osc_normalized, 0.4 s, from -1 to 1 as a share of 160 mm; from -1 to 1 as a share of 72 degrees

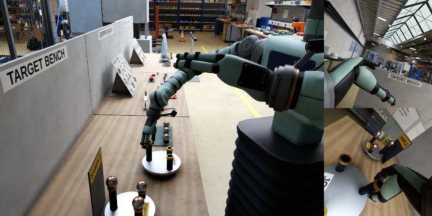R 448 -274 112, -1 -2 -100, 73 68 -2, 32, tips 13 17 104, 20 61 105, 5 61 105. L 483 239 569, 19 -95 -23, -92 -10 -38, 81, tips 13 10 103, 18 -89 104, 3 -89 105. Base. Camera 677 619 672, -28 -88 -39, -96 29 2

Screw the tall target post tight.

[-0.002, 0.003, 0.005, 0.008, -0.005, 0.694, 0.20, 0.000, 0.000, 0.000, 0.000, 0.000, 0.000, 0.000, 0.000, 0.000, 0.000, 0.000, 0.000, 0.000, 0.000, 0.000, -1.00, 0.000, 0.000, 0.000, 0.000, 0.000, 0.000, 0.000, 0.000, 0.000, 0.000, 0.000, 0.000]
